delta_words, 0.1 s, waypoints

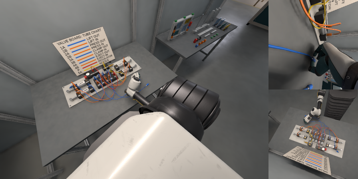R 44 691 494, 53 79 31, -49 0 87, 10, tips 17 30 107, 17 65 108, 7 44 74, -10 40 66, -22 39 59. Base. Head -45 60. Camera 695, 0 87 50, 100 0 0

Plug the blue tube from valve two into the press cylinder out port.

R right 2 down 2 ccw 9t500500500i500501500m500500500r500500500l501500501 B500500500 E501499
